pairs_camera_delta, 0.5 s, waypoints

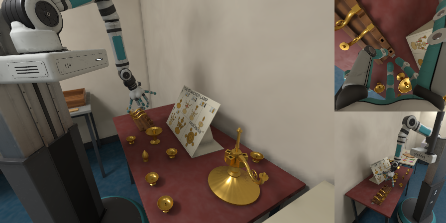R -156 -40 1092, 38 73 57, 46 39 -80, 27, tips 0 -21 147, 112 -36 129, 13 17 146, -12 17 147, -111 -36 131. Base. Camera 544, -7 -92 -40

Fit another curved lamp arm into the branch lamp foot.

position x=+0 y=+0 z=+1 rotation rx=+0.1 ry=-0.1 rz=+0.1 grip=-1 thumb thumb_x=+0 thumb_y=+0 thumb_z=+0 index index_x=+0 index_y=+0 index_z=+0 ring ring_x=+0 ring_y=+0 ring_z=+0 little little_x=-3 little_y=-1 little_z=-3 | base forward=-46 left=+24 turn_left=+0.0
